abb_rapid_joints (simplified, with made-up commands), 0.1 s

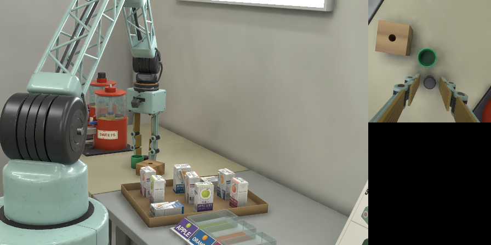R joints -16 52 89 0 39 24, 865 234 30, 0 0 -100, 14 99 0, 53. Torso joints 157. Base. Camera -869 -736 625, 88 41 -23, 43 -90 3
MoveAbsJ [-15.6,51.5,89.3,0.2,39.4,23.6], v10, fine, tool0;
g_MoveTo 53.4;
Set_torso [157.1];
Set_base [0.0,0.0,0.0];

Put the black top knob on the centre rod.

MoveAbsJ [-15.6,51.5,89.4,0.2,39.3,23.6], v10, fine, tool0;
g_MoveTo 13.3;
Set_base [-0.1,0.0,0.0];
